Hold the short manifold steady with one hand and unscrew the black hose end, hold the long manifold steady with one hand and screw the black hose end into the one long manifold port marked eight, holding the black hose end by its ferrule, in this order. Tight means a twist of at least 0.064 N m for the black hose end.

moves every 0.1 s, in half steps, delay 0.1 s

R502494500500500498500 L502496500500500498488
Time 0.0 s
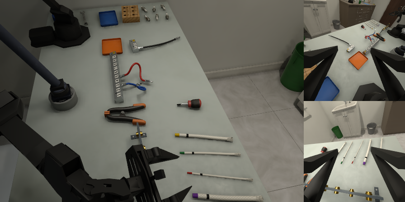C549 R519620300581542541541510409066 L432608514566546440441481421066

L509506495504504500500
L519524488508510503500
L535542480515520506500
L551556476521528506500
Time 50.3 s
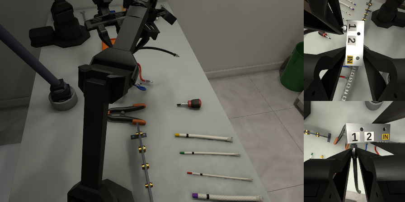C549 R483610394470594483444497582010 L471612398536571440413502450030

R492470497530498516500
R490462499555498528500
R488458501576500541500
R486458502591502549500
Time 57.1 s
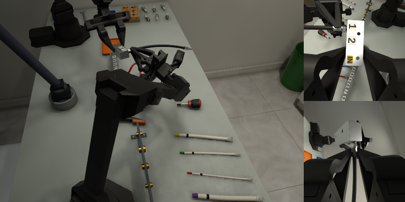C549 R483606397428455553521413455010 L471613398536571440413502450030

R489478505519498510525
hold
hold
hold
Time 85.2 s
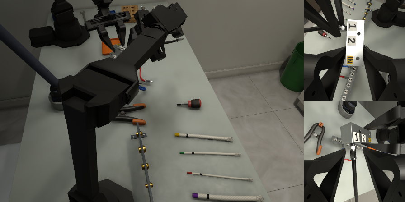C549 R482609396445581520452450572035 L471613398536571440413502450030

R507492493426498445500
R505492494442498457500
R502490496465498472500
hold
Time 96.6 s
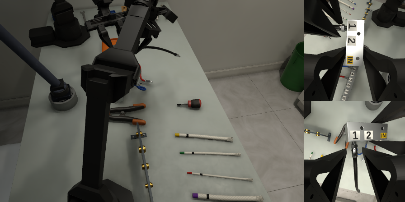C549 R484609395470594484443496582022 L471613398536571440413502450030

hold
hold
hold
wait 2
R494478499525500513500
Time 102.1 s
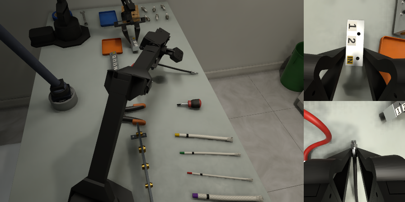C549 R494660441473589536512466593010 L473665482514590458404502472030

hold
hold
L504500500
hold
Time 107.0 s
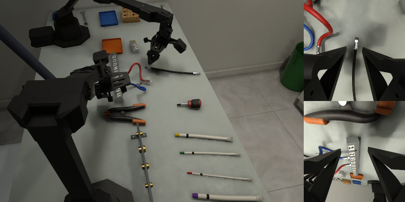C549 R465655390507591540406520471054 L497660440475597501521504598032

R498500502502498500500
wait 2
L502490496
R499498506502500500497 L502488496498502496494
R502502516504502500497 L502480496499502492500
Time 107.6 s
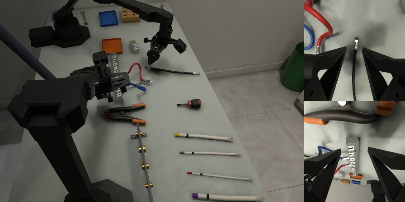C549 R464656390507591541407520470054 L497660440475597501521504598032

R507506531506504501500 L502474498497504490500
R509514545 L500480498499506488500
R510520555508504501500 L498486498499508488500
R510526553 L498504496501506490500
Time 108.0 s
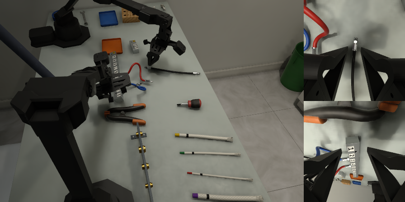C549 R465658393507591541406520472051 L496663441475597504522502597026

R511526548 L496520496501504494500
R508522539506502499500 L498518496500502496500
R507516531506502499460 L500514498500502498474
R503506523506500501460
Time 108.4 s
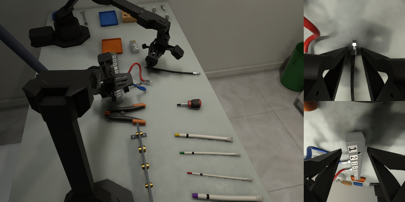C549 R466664398507590542406520473051 L495668441477597505524500597024

R502498518506500501460
R502492514504500500460
R502490514504500500467
hold
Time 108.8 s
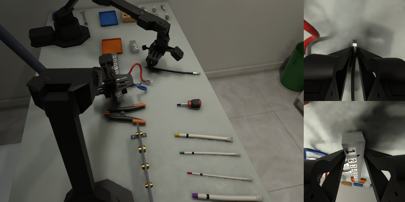C549 R466665399507590543406521473030 L495669442476597506524500597010

hold
hold
hold
hold
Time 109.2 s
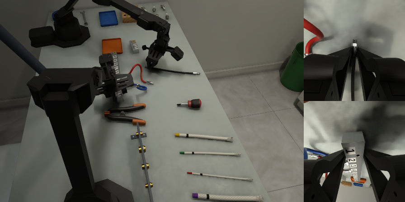C549 R466665400507590543406520472030 L495669442476597506524500597010

R503486508 L502464500496500496500
R504484504504502500500 L502432504497500494500
L493412509499496492500
L484394514501490488500
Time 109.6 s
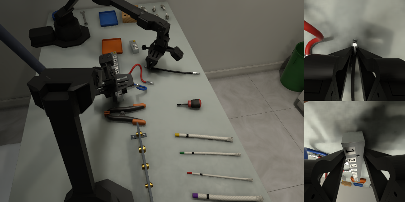C549 R466665400507590543406520472030 L494667442475597507524499597010

L474390519508480479500
L461398522515470474500
L448414518522464470500
L436428515526460469500
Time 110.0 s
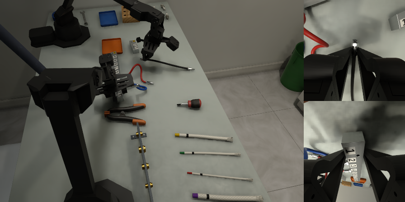C549 R466665400507590543406520472030 L488658446481597513509488599010

L433448502525462471500
L437468491523466472500
L444494482521470478500
L450514480520474482500
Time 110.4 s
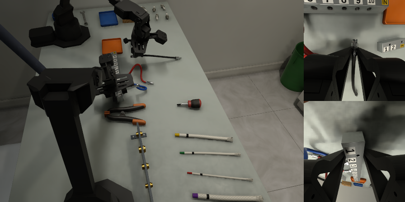C549 R466665400507590543406520472030 L477658446487595528484471594010

L460512479518478486500
L468506480514484487500
L480500486507490491500
hold
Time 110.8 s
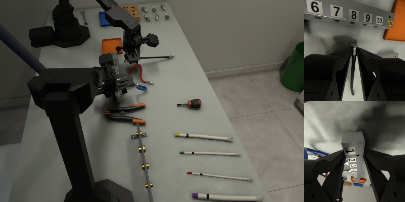C549 R466665400507590543406520472030 L472660444490594533474465590010

hold
hold
hold
hold
L499482494496500496500
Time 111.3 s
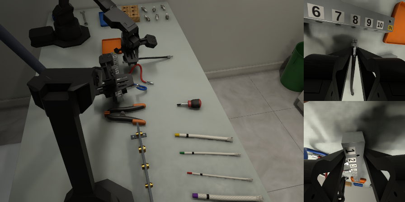C549 R466665400507590543406520472030 L471661444490594534473465590010

L495474489493500495500
L487474486490498497500
L484478484488498497500
L484476484
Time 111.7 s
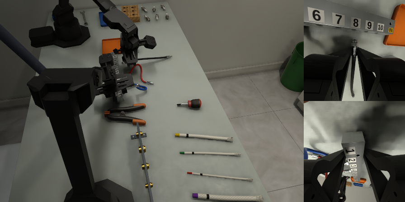C549 R466665400507590543406520472030 L469662443488594532473465590010

L488474485491500495500
L493470487491500495500
hold
hold
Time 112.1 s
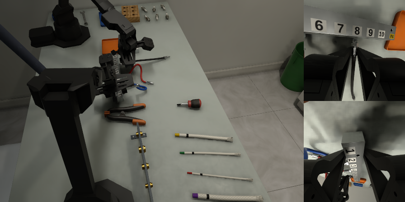C549 R466665400507590543406520472030 L467663442487594531473466590010

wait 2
L503468492
L499468492
L497468492
L495468489
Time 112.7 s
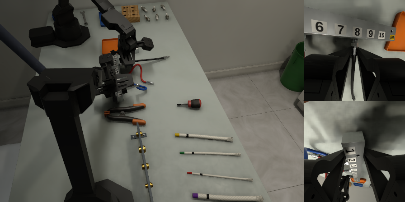C549 R466665400507590542406520472030 L467663442487594531473466590010

L495468489
L495468489
hold
hold
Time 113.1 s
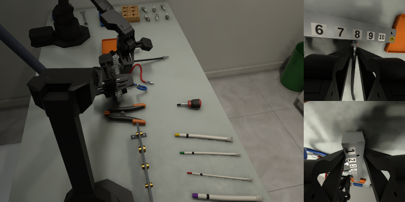C549 R466665400507590542406521472030 L466663442487594531472467590010

L499468490
hold
hold
L501470492479504492500
L501470494465508488500
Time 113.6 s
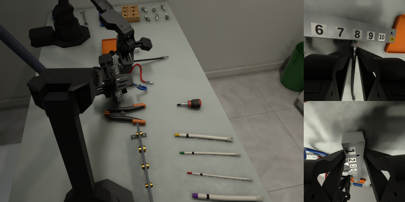C549 R466665400507590542406521472030 L466663442487594531472467590010

L501472494453510487500
L501472494449512484500
L501474494447512486500
L499476494447512486500
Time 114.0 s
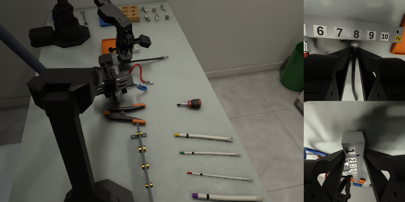C549 R466665400507590542406521472030 L465664442493599511477488597010

L499476494447512486500
L498476496449512486500
L498478496449510486500
L498478496449510486500
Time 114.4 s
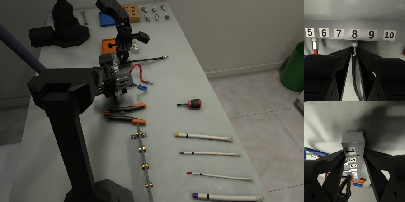C549 R466665400507590542406521472030 L465664442497598482485518597010

L500478496451510486500
L498480496451510486500
L496488496453508489500
L494496497453508493500
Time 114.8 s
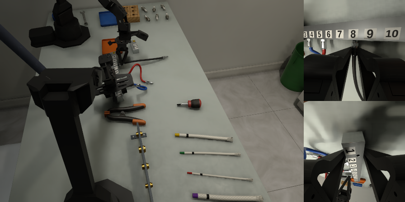C549 R466665400507590542406521472030 L464664441499592461492539592010

L493498495452508495500
L493498495454510495500
L502494496466506496500
L512490497
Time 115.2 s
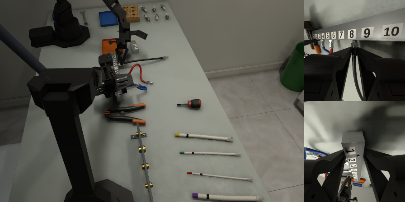C549 R466665400507590543406521471030 L463665441499580440499560580010

L518488498490500499500
L520486498
hold
hold
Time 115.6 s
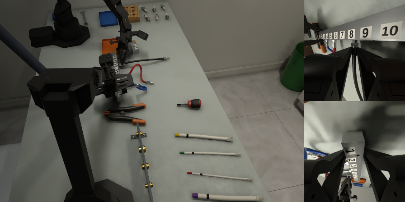C549 R466665400507590542406520473030 L464665441498577436500564577010

hold
hold
hold
hold
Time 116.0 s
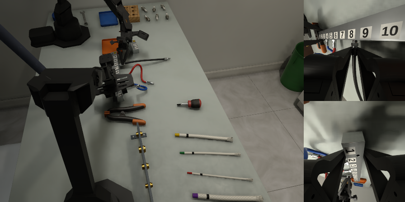C549 R466665400507590542406520473030 L464665441498577436500564577010

L510486497496498496500
L506486497498500496513
L504486496
hold
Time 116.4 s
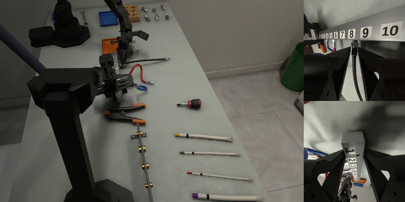C549 R466665400507590542406520473030 L464665441498577436500564577023

hold
L506484497500498496500
L511478495513496495500
L515474496531492493500
L515476494555490498500
